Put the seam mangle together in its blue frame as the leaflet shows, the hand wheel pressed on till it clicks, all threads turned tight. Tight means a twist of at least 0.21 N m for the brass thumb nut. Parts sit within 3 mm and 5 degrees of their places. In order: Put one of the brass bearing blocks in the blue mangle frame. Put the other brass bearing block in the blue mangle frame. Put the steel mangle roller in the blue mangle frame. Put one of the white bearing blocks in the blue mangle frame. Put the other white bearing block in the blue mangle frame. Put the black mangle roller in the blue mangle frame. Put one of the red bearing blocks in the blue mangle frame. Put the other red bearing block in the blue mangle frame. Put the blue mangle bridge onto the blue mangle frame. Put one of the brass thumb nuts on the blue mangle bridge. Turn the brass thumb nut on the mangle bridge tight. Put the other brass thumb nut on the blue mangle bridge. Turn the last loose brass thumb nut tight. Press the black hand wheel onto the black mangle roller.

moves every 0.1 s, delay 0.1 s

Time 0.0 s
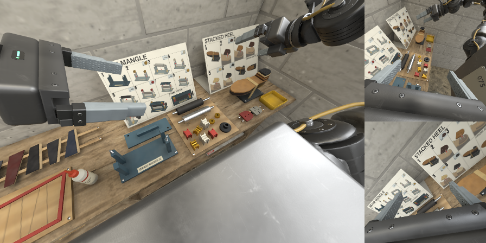C555 R557553362460557572589542516110e636508277 L474536289572551547553503415110e367523259 E472555

hold
B500500496
B500500487
B500500473
R502500500 B500500460
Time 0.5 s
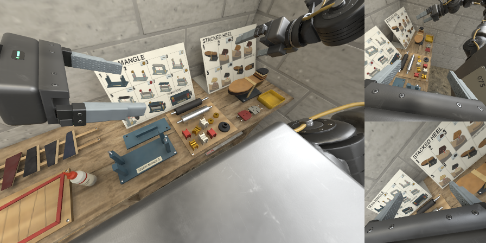C555 R557552362460557572589542516110e636508277 L474536289572551547553503415110e368523259 E472555

L502500500 B500500448
R502500499 B500500438
R501500499 B500500431
B500500426
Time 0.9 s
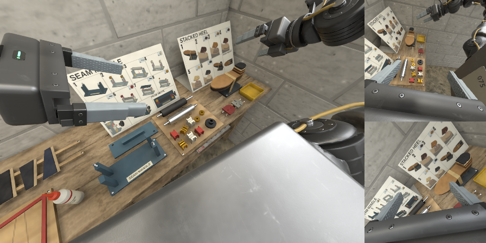C555 R557553361460557572589542516110e636508276 L475536289572551547553503415110e367523259 E472555

B500500423
B500500422
B500500425
B500500429
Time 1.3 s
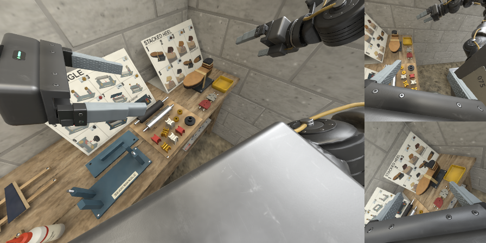C555 R557553361460557572589542516110e636508276 L475536289572551547553503415110e367523259 E472555

B500500437
B500500446
B500500456
B500500470
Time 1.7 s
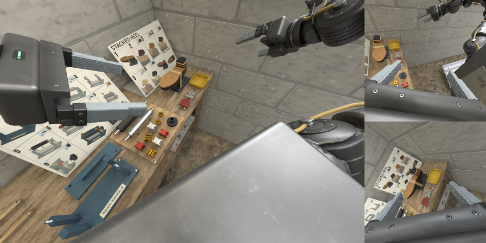C555 R557553361460557572589542516110e636508276 L475536289572551547553503415110e367523259 E472555

B500500482
R498499500
hold
R498500500
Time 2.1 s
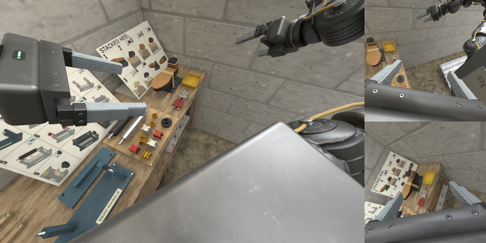C555 R557552362460557572589542516110e636508277 L475536289572551547553503415110e367523259 E472555

L499500500
hold
hold
B498500498
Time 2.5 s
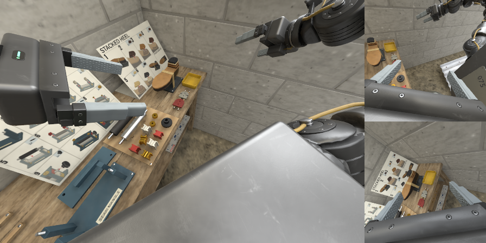C555 R557553362460557572589542516110e636508277 L474536289572551547553503415110e367523259 E472555

B489500491
B477500480
R503498496 B464501468
L505498494 B453502458
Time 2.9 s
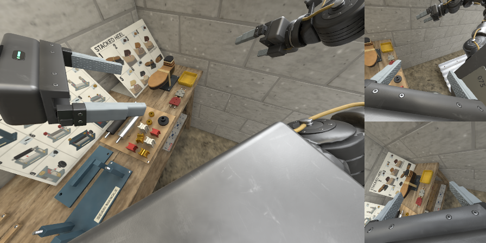C556 R557553361461557572589542516110e637508276 L474536289572551546553503415110e368523258 E472555

R504498496 B444503452
B439503449
L499500500 B435503446
B435503446
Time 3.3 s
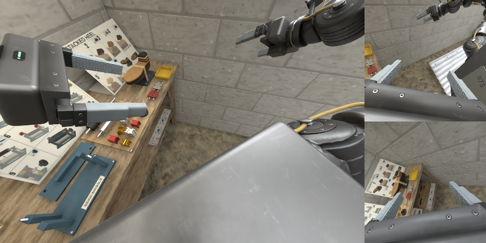C555 R557553361460557572589542516110e633508282 L475536289572551547553503415110e365523259 E472555

R500499499 B438503447
B444503452
B452502460
B462501469
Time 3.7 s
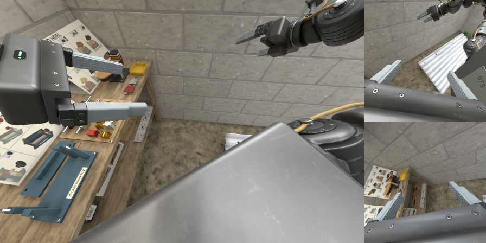C555 R557552362460557572589542516110e635508277 L475536289572551547553504415110e367523260 E472555

R496501502 B475501480
B488500490
R496502504 L497501503 B497500502
B501500513
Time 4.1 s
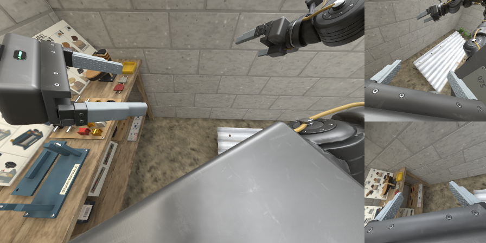C555 R557553362460557572589542516110e635508277 L475536289572551547553504415110e367523260 E472555

B501500525
R499499499 B500500537
L499499497 B500500548
R499499499 B500500558
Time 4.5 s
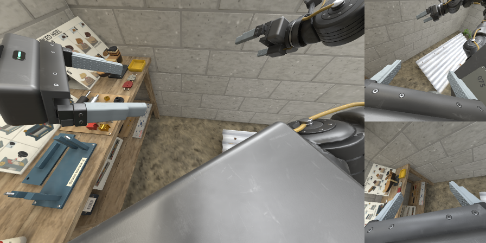C555 R557553362460557572589542516110e635508277 L474536289572551547553503415110e367523259 E472555

R498500501 B500500565
B500500572
B500500577
R499499499 B500500580
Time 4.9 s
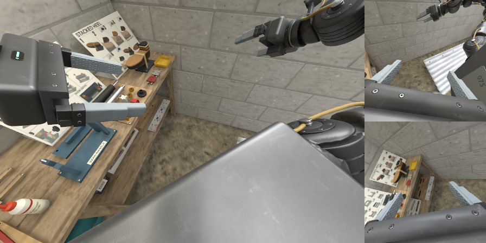C555 R557553362460557572589542516110e637508273 L474536289572551547553503415110e368523262 E472555

B500500581
B500500579
B500500577
B500500573
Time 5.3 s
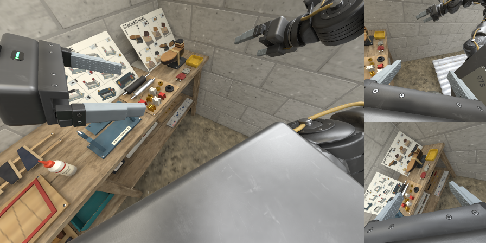C555 R556553362460557572589542516110e636507277 L474536289572551547553503415110e367523258 E472555

B500500567
B500500559
R501500499 B500500550
B500500538
